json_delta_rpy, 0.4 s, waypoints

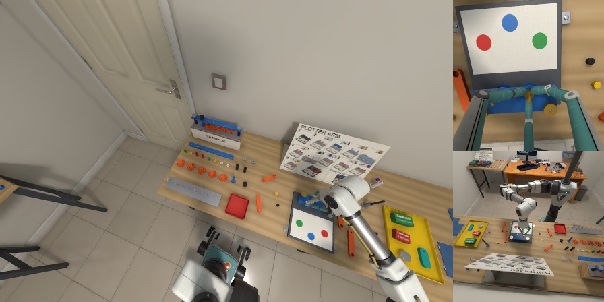R 578 -293 858, 0 0 -100, 44 90 0, 11, tips 0 -10 198, 10 6 199, -12 8 200. Base. Camera 239 23 1679, 44 24 -87, 47 -88 -1

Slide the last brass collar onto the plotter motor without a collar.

{"arm": {"position": {"x": 0.0, "y": 0.7, "z": -0.4}, "rotation": {"roll": 0.0, "pitch": 0.1, "yaw": 0.0}, "grip": 0.09, "thumb": {"thumb_x": 0.0, "thumb_y": -2.3, "thumb_z": 0.3}, "index": {"index_x": 1.7, "index_y": 0.9, "index_z": 0.0}, "middle": {"middle_x": -1.9, "middle_y": 1.5, "middle_z": 0.2}}, "base": {"forward": 0.0, "left": -0.1, "turn_left": 0.0}}
